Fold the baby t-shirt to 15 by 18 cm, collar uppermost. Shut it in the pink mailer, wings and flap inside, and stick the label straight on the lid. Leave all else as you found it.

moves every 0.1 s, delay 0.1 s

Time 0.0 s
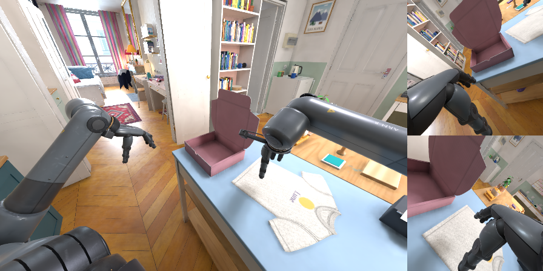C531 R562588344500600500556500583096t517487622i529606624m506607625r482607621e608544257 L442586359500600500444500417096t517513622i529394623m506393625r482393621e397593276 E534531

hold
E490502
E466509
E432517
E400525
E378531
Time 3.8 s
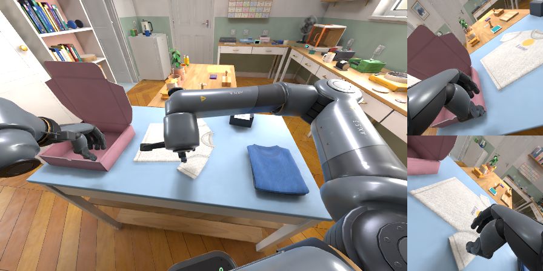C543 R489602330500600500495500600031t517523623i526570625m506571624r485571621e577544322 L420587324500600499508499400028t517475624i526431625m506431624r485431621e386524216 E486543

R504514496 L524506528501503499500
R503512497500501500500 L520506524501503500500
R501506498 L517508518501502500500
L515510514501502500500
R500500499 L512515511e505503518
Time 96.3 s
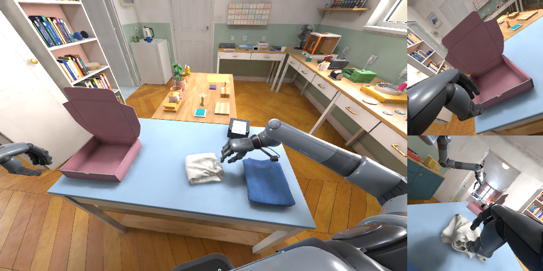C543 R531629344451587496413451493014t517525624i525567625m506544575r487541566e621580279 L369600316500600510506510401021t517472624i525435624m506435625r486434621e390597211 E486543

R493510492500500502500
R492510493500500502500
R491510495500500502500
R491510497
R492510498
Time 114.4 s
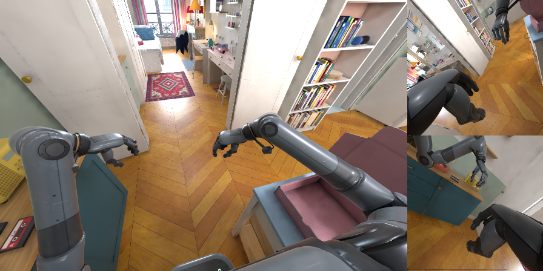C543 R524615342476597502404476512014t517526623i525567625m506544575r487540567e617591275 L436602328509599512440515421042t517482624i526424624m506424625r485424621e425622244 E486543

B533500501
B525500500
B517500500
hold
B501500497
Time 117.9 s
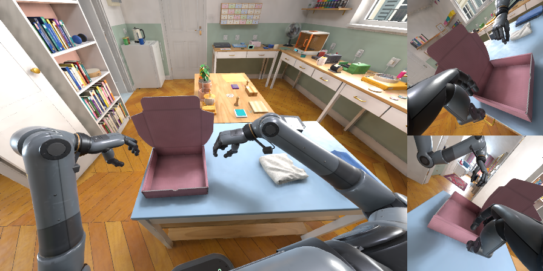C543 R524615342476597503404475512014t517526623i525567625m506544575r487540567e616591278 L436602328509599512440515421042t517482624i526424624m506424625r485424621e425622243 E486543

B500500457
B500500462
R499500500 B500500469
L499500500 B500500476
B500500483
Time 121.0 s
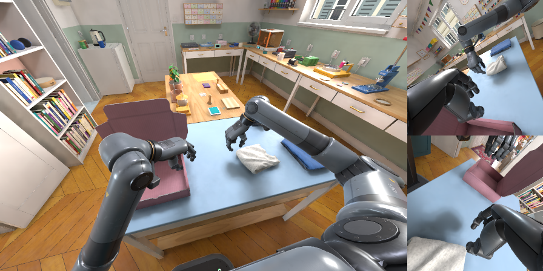C543 R545625362521598505404522482018t517523623i526569625m506544575r487540567e608582297 L492602323517597517432524431031t517477624i526430625m506429625r485429621e432624246 E486543

R507503507500497495500 L538504507502504498500e498493516
R505503506501498496500 L538508507502504498500e502494515
R503502504 L539510508501503498500e501493516
L539511509501503498500e501491517
L537513510501504498500e499490518
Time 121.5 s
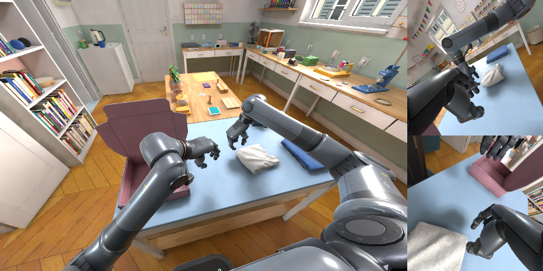C543 R549627366528596507407529477018t517523623i526569625m506544575r487540567e606581299 L511605326520596518429527436031t517477624i526430625m506429625r485429621e434621255 E486543

L537514510502504498500e497487521
L536516511501503498500e500487521
L535516511501503498500e504487520
L534515511501503498500e503485521
L532515511501502498500e503482523
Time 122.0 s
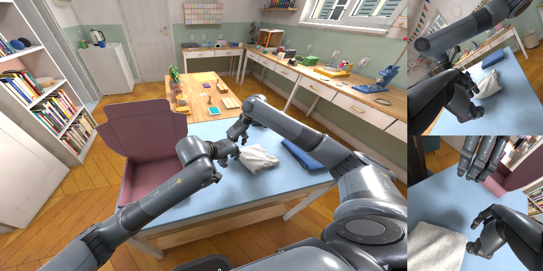C543 R549627366528596507407529477018t517523623i526569625m506544575r487540567e606582299 L533614332524595518425530441031t517477624i526430625m506429625r485429621e435614266 E486543

L530515511501502498500e504481523
L528514511501503498500e509486518
L525513511e516493510
L524512510501502498500
L522511509
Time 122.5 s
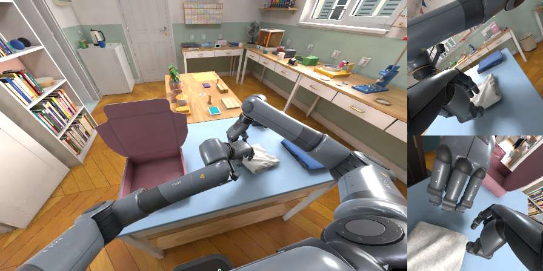C543 R549627366528596507407529477018t517523623i526569625m506544575r487540567e606581299 L549622338526595518423532445031t517477624i526430625m506429625r485429621e439606276 E486543

L519510508501501499500
L511505505
hold
hold
hold
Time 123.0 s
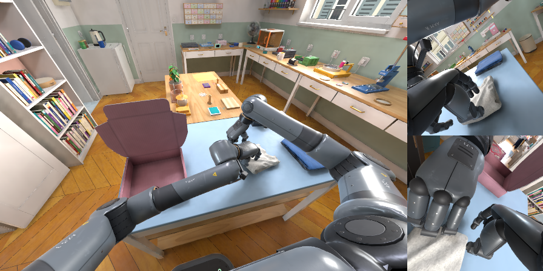C543 R549627366528596507407529477018t517523623i526569625m506544575r487540567e606582299 L557626342528594519422534447031t517477624i526430625m506429625r485429621e446605278 E486543

R500503500 L500504500
R500507500 L501508500
R500510500 L502510499
R500511500 L502511499
R500513499 L503512499
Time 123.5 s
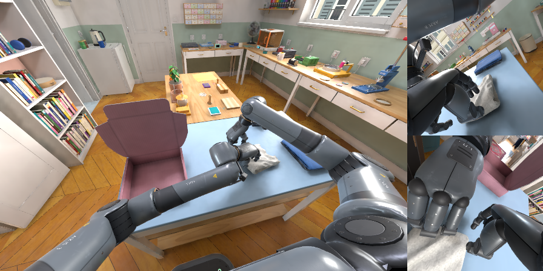C543 R549630366528596507407529477018t517523623i526569625m506544575r487540567e606583299 L557629342528594519422534447031t517477624i526430625m506429625r485429621e447606277 E486543

R500514499 L503514500
R500514500 L503514499
R500513500 L503514499
R499513500 L503513499
R499512500 L502512500
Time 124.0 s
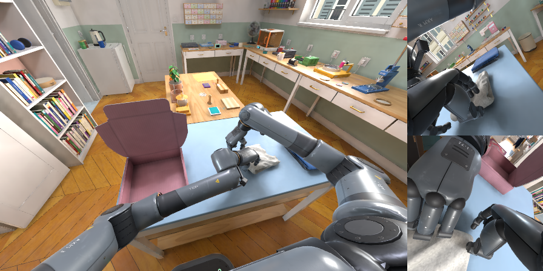C543 R549637366528596507407529477018t517523623i526569625m506544575r487540567e605585298 L559636341528594519422534447031t517477624i526430625m506429625r485429621e449609275 E486543

R500510500 L502510500
R501508500 L501508499
R500504500 L501504499
hold
L500500500
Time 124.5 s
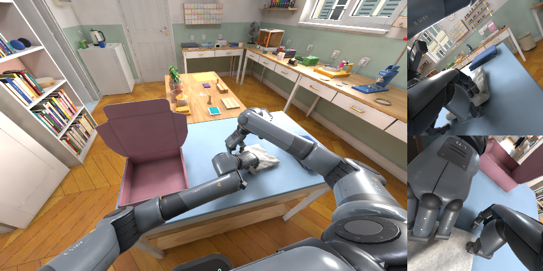C543 R549642366528596507407529477018t517523623i526569625m506544575r487540567e604587298 L560641341528594519422534447031t517477624i526430625m506429625r485429621e450610274 E486543

hold
hold
R501501500t500501500 L501500500t500498500i500503500m500503500r500502500
R502501500t500505500i500496500 L502501500t500494500i499506500m500506500r500505500
R503502500 L503502501r500505500
R503502501 L502502501t500495500i499506500m500506500r500506500
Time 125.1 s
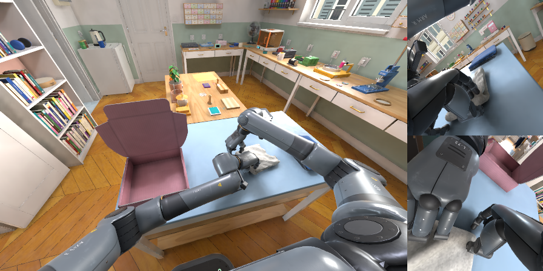C543 R549642366528596507407529477014t517525623i525568625m506544575r487540567e605587298 L560642341528594519422534447024t517474624i525434625m506433625r486432621e451610274 E486543

R502502501t500503500i500496500 L502502500t500496500i499506500m500506500r500506500
R502501500t500503500 L502502500t500496500i499506500m500506500r501506500
R503501500i500496500 L502501500t500496500i499507499m500506499r501506500
R503502501t500503500i500496500 L503501501t500496500i499507499m500506499r501506500
Rt500503500i500496500 Lt500495500i499506500m500506500r501506500
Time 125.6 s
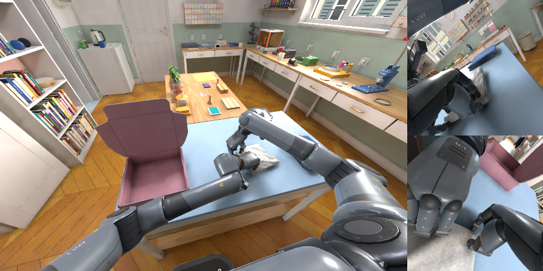C543 R551643366528596507407529477007t517530623i525562625m506544575r487540567e605587297 L561643342528594519422534447009t517468624i524442625m506442625r486441621e452610274 E486543

Rt500504500i500496500 Lt500495500i500505500m500505500r501506500
Rt500504500i500495500 Lt500494500i499506500m500505500r501506500
Rt500504500i500495500 Lt500494500i499507499m500506500r501506499
Rt500505500i499494500 Lt500493499m500506499r500506499
Rt500505500i499493500 Lt500492499m500505499
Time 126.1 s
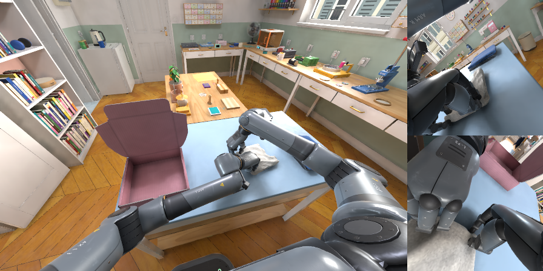C543 R551643367528596507407529477002t517533624i524558626m506544575r487540567e605587298 L562643342528594520422534447000t516464625i524448625m506449626r487450621e453610274 E486543

Rt500506500i499492499 Lt501491497i500504498
Rt500506500i499491498 Lt502483495i499508497m500505498
R500500500t500507499i499492497 Lt503476491i499511495m500508496
R501497500t501505499i500495499 L501497500499501500500t504476491i499510496e498495506
R503493501t502512496i499489496m500500499r500500499 L503493500499501501500i499511495e497491510
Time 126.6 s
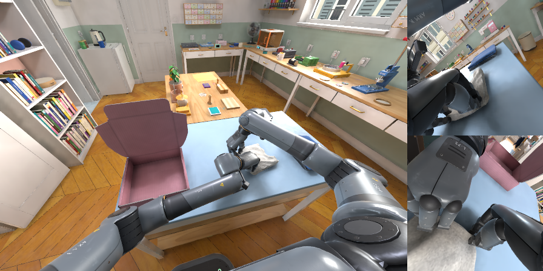C543 R551643366528596507407529477000t516536625i524552625m506544575r487540567e605587298 L562643342528594519422534447000t514459624i524452624m506452625r487452621e453610274 E486543

R504489501t503518493i499482492m500500497r500500497 L504489501e498489512
R504487501500500501500t503523491i498477489 L504487501499501501500e499487512
R504486501499499502500m500500497r500500497 L503485501499501502500e501487511
R505485501m500500497r500500497 L504484501499501502500
R506484502499500502500t505521492m500500497r500500497 L505483501498501502500m500507496
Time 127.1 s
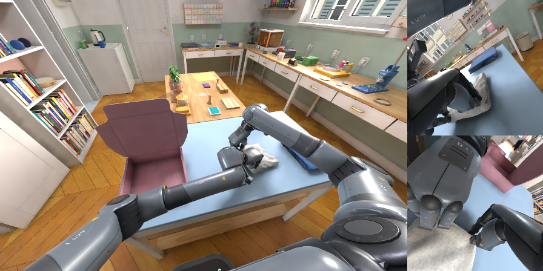C543 R553637367527596507407527476000t514539624i524551625m506544571r487540563e606585297 L563636342526595517421531448000t515458624i524451624m506451625r487453621e452604280 E486543

R507483502499501502500m500500497r500500497 L506483501498501502500e503482514
R507482502499501503500m500500497r500500497 L507482501498502503500e503474519
R508482502499501505500m500500497 L508482501498502504500t502500500i500499500m500498499r500496500e504469520
R509483502499502505500m500500497r500501498 L508483501497502505500i500497500e506467519
R509484502499502505500m500500497r500501498 L508483501497502505500i500498500e507466517
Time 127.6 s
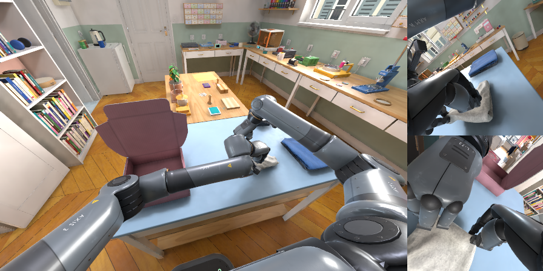C543 R557627368521598505405521478000t513539623i524551625m506544567r487540559e609581297 L567627343521597513418524449000t515459624i524450625m506450625r487451620e454592288 E486543

R508484502499501505500 L507484501497502504500t502493498i500503499m500501499e508467514
R508485503499501504500m500501498r500501499 L507485501497501504500t501495498i500502499e509469511
R507487503499501503500 L507486501498501504500t501496499e510473508
R507488502499501503500r500502499 L506488502498501503500i500502499e510477506
R506489502499501503500 L505489501498501503500e509480504
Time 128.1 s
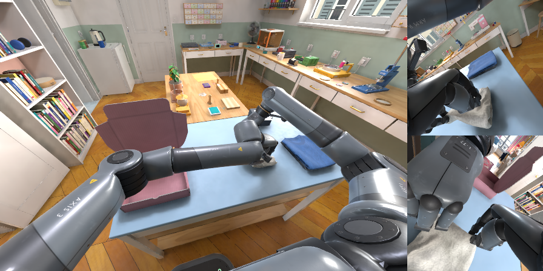C543 R561619369513599503403513480000t513539623i524551625m506545563r487542557e610579296 L570619344513599508415515450000t516458623i524448625m506449625r487449621e459575295 E486543

R505492501499501503500 L504491501499501502500e508484503
R502495501 Lt501497499
R501498500 Li500502500
L500500500
Lt501498499
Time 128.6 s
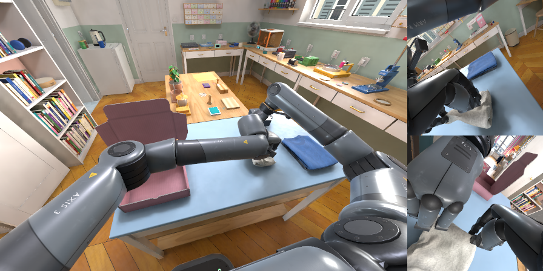C543 R562617370510600502402510481000t513539623i524551625m506545563r486543556e611578296 L571616345511599506414512450000t516458624i524448625m506449625r487449621e461569296 E486543

Li500501499m500501500
Li500501499
R499500500 Lt501497499i500501499
R498502500 L498500499t501502500i500497500m500496500r500495501
R496504499500500499500 L496500497500500501500t500513501i501486502m500490501r499487501e495493502
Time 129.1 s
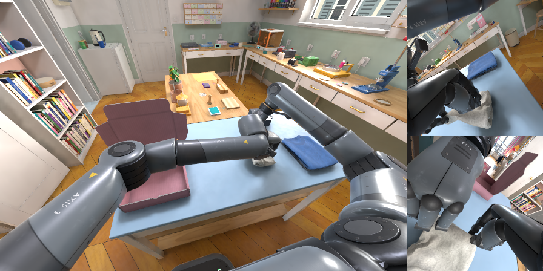C543 R562617370510600502402510481000t513539623i524551625m506545563r486543556e611578296 L572616345511599506414513450000t516458623i524448625m506449625r487449621e462569296 E486543

R494506498501499498500 L495500497500499501500t500523500i502478500m500480501r498477501e495490503
R493507498501499498500 L494500497t500522500i502481500m500479500r498482500e494491503
R492509497500499498500 L494500496499499500500i501488499r499488499e493495502
R491510497500499498500 L493501496499499501500t501505500m500493499
R491510498501499498500 L492500496500499501500
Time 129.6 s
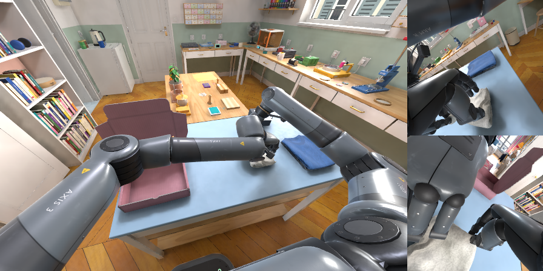C543 R559621369513599503403513479000t513539623i524551625m506545563r486543556e610579296 L569616343510599506415511449040t516482624i526425625m506425625r485426621e458565297 E486543

R491510498501499497500 L492501496500498500500r500499500
R490511497501498497500 L491502497499498500500
R489512498501498497500 L492502496499499501500
R490513498501499497500 L491502496500499501500
R490512498501499497500 L491502496
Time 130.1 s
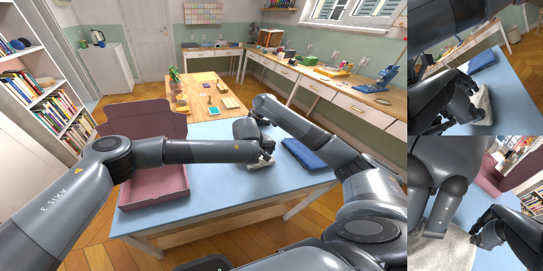C543 R554627368518598505405519477000t513539623i524551625m506545563r486543556e608581297 L564617341509599505416510447042t517482624i526424625m506424625r485424621e454566298 E486543

R490512497 L491502497500499500500
R490512497501500498500 L491503498
R490513498501500497500 L492505497
R491512498501500497500 L492505498500499500500
R492511498501500497500 L493504498
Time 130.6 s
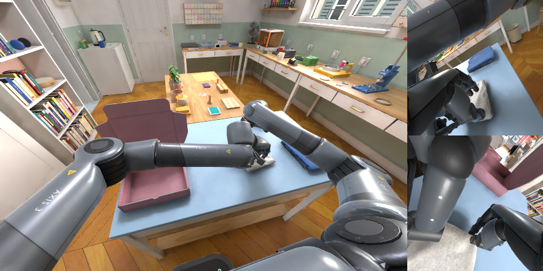C543 R549634367523597506406524476000t513539623i524551625m506545563r486543556e606584298 L559619339509599505417510445042t517482624i526424625m506424625r485424621e449567297 E486543

R492510498500500497500 L493504499
R492509498500500498500 L494504499
R493509499501500498500 L494504499
R494508499 L495504499
R495506499500500499500 L496503499500499500500
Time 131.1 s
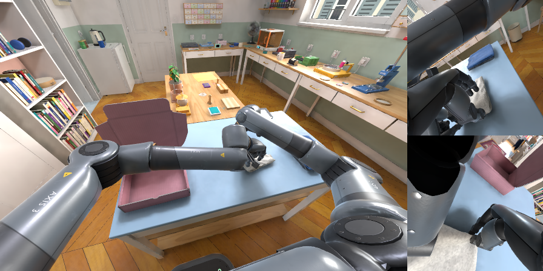C543 R545639366528596507407528477000t513539623i524551625m506545563r486543556e603587299 L556621339509599505417510445042t517482624i526424625m506424625r485424621e445569297 E486543

R497504499500500499500 L497502500
hold
R500500500
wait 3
L500503500500501500500t500498500i500502500m500501500r500502500
L500506500500502500500t500493499i500504499m500502499
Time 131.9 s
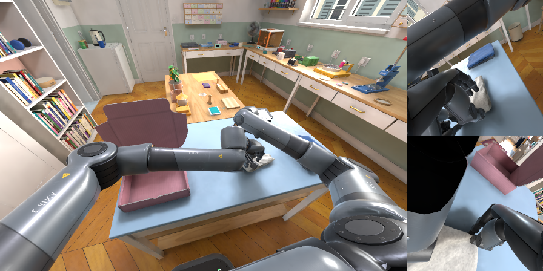C543 R544641366528596507407529477000t513539623i524551625m506545563r486543556e602588300 L555622339509599505418510444042t517482624i526424625m506424625r485424621e444570297 E486543

L499508501500502500500t500497500i500502500m500501500
L499509501501502500500t500501500m500501500
L499511502501503499500t500502500
L499511502500503499500
L499512502500503499500
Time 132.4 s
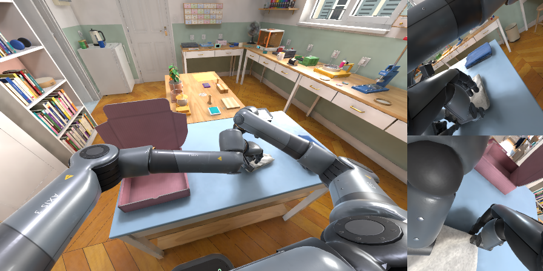C543 R544641366528596507407529477000t513539623i524551625m506545563r486543556e602588300 L555627339509599506415511448037t517480624i526426625m506426625r485426621e444572296 E486543

L499513502501503499500e501502500
L499513502501503500500
L500513503500502500500
L500514503
L500513503
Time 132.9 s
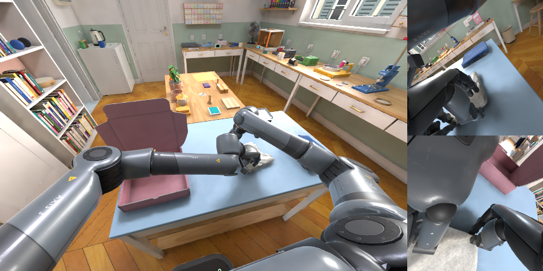C543 R544641366528596507407529477000t513539623i524551625m506545563r486543556e602587300 L554633341510599506413512452037t517480623i526426625m506426625r485426621e445573296 E486543

L500511503
L501511504
L501511504
L501510503
L501508503
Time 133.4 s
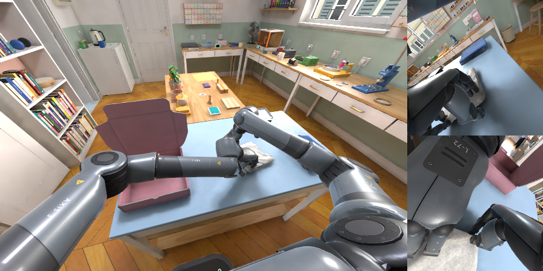C543 R544641366529596507407529477000t513539623i524551625m506545563r486543556e602587300 L555640343510599505413512453037t517480623i526426625m506426625r485426621e447577295 E486543

L500506503
hold
L500501500
hold
hold
Lt500498500i500504500m500503500r500503500
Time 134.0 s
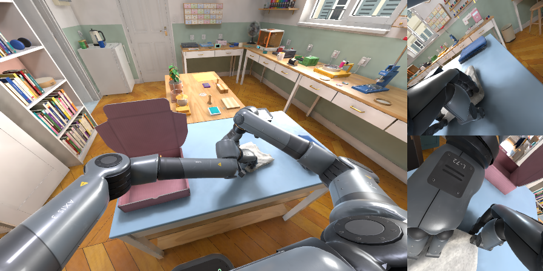C543 R544641366528596507407529477000t513539623i524551625m506545563r486543556e602587300 L555643344510599506413512453037t517480623i526426625m506426625r485426621e448578295 E486543

L501501501t500496500i499506500m500505500r500505500
L502501501t500496500i499506500m500505500
L502501500500501500500t500496500i499506500m500505500r500505500
L501501500t500497500i499506499m500505500r500505500
L500502500500500500500t500497500i499507499m500505500r500505500
L501502500t500496500i499506500m500505500r500505500
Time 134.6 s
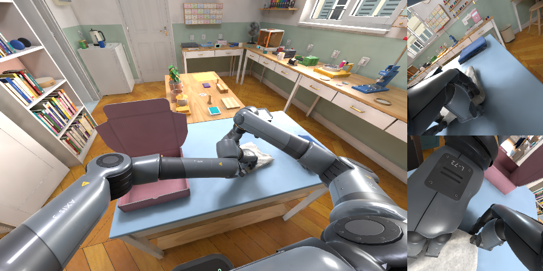C543 R544641366528596507407529477000t513539623i524551625m506545563r486543556e602588300 L556643344510599506412512453025t517475623i525434625m506433624r486433621e449578295 E486543

Lm500505500r500505500
L501502500t500496500i500505500m500505500r500505500
Lt500496500i499507499m500505500r500505500
L500502500t500496500m500505500r500505500
Lt500495500i499506500m500505500r500505500
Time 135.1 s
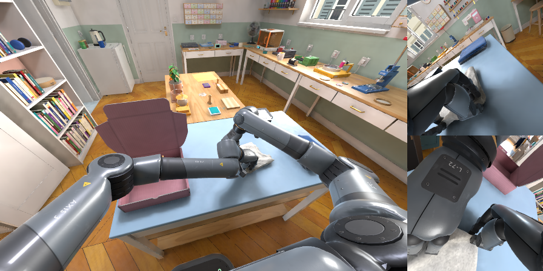C543 R544641366528596507407529477000t513539623i524551625m506545563r486543556e602588300 L556643344511599506413512453013t517470624i525441625m506439625r486440621e450578295 E486543

Lt500495500i499506500m500505500r500505500
Lt500494500i499507500m500506500r500505500
Lt500493499i499508498m500506499r500506500
Lt500492499m500507499r501506500
Lm500501499
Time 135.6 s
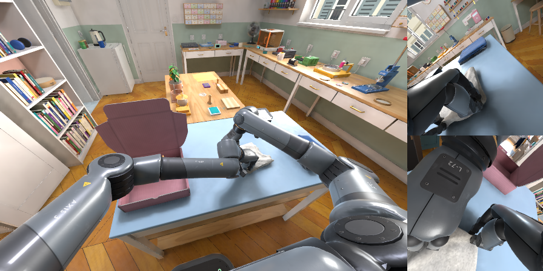C543 R544641366528596507407529477000t513539623i524551625m506545563r486543556e602588300 L557643344511599506412512453004t516467624i524448625m506445625r487448621e450578295 E486543

Lt502487496i499506497m500504498
Lt503477492i499512495m500506497
Lt504470487i499517492m500509496
hold
hold
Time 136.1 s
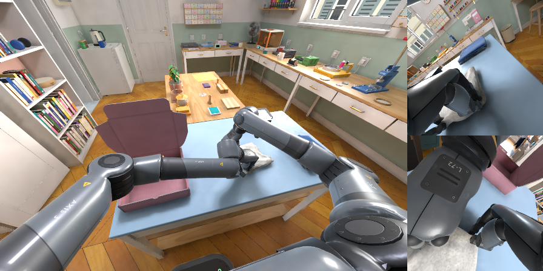C543 R544641366528596507407529477000t513539623i524551625m506545563r486543556e602588300 L556643344511599506412512453000t516465624i524451625m506450623r487452621e450578295 E486543

R501498500 L500500500
R501495501500500501500 L500496500
R502491501499500502500 L501491501
R503489501499500503500 L501486501
R503487501500500503500 L502484500499500501500
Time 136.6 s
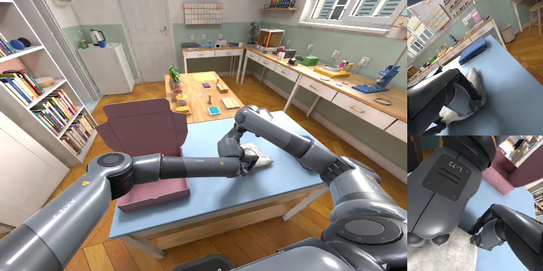C543 R545638366527596507407528476000t513539623i524551625m506545563r486543556e603587300 L557641344510599506413512453000t515463624i524450625m506450623r487452621e450577295 E486543

R504486501499500503500 L503483499
R504486501499500503500 L503483499
R503487501499500503500 L502484500
R503489501499500503500 L501486499500500501500e501488503
R502490502 L501488499
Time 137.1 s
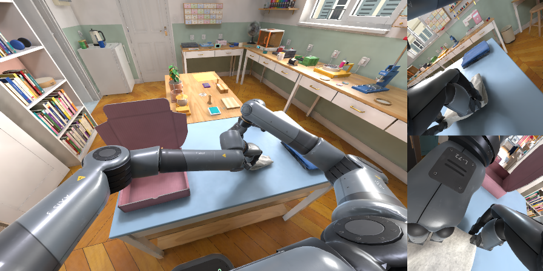C543 R546631367521598505405522476000t513539623i524551625m506545563r486543556e605585299 L558632344510599505413511453000t515463623i524450625m506450623r487452621e450572296 E486543

R501494501500500501500 L501492500
hold
hold
hold
hold
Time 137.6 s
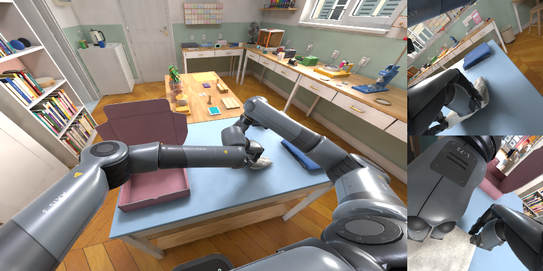C543 R547629367519598505405520476000t513539623i524551625m506545563r486543556e605584299 L558629344509599505412510453000t515463623i524450625m506450623r487452621e450570297 E486543

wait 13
R500499499 L500499499
R502494500 L502494499
R505490500499501501500 L504489500
R506487500 L505487499499501501500
R507487500500500502500 L504486499
R506485500500500502500 L504485500
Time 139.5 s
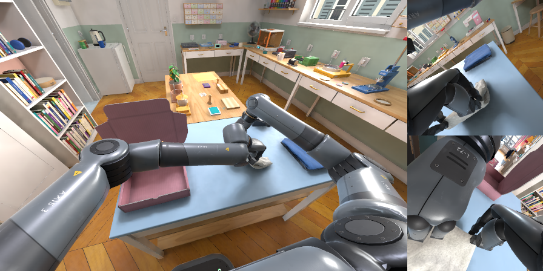C543 R548625367519598504405519477000t513539623i524551625m506545563r486543556e606583299 L560626344508600504412509453000t515463623i524450625m506450623r487452621e451568297 E486543

R505485499 L504485500500501501500
R504484499499501501500 L504484499
R505484500499501502500 L504483499
R504483500e504491500 L503483499499500501500
R503483499500500502500 L502483499499501501500
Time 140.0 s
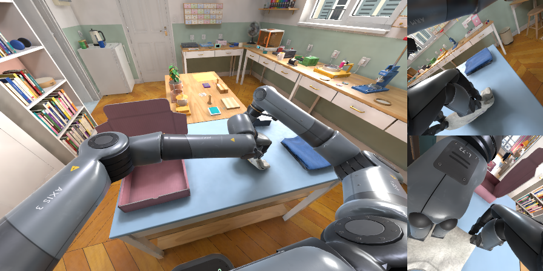C543 R551617367515599503404516478000t513539623i524551625m506545563r486543556e608580298 L562617344507600504412508454000t515463623i524450625m506450623r487452621e453563298 E486543

R503482499500500502500 L501482499
R503482499499501502500 L501481499500501501500e502487501
R502482499499501502500 L501481499e502486501
R501482499499501502500 L501481499499500501500
R500481499 L500481499499501501500
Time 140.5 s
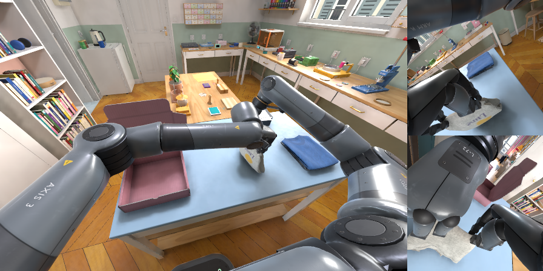C543 R553608367512599503403512478000t513539623i524551625m506545563r486543556e610576298 L563607343506600503411506455000t515463623i524450625m506450623r487452621e454557299 E486543

R499479500500501502500 L499480500
R496479498 L496479498500501501500
R494478497499501501500 L493477496499501502500
R490477496499501501500 L488476495
R486476495500501502500 L485476494499501501500t505473489
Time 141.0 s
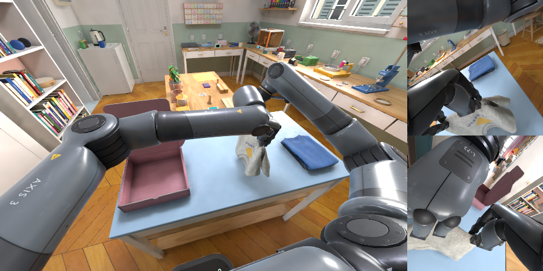C543 R551596366509600502402509480000t513539623i524551625m506545563r486543556e609572300 L561596342503600502410504456000t515463623i524450625m506450623r487452621e453551299 E486543

R483477493 L481477493
R481478492500501501500 L479477492500502501500e481488499
R480481492499501501500 L477480492500502502500e481486498
R479485491499501502500 L476484491499501502500
R478490491 L476490491499501501500
